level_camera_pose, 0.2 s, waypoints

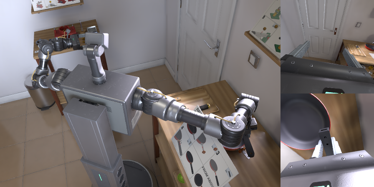R 504 1193 794, 22 97 -2, 98 -22 0, 28. L -410 921 1427, 92 15 35, 34 12 -93, 110. Base. Camera 2162, -5 71 70, 100 7 0
R626798449522597498598478500028 L397730607592515535534512407110 B500500500

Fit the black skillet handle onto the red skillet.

R631803424510599492596492528000
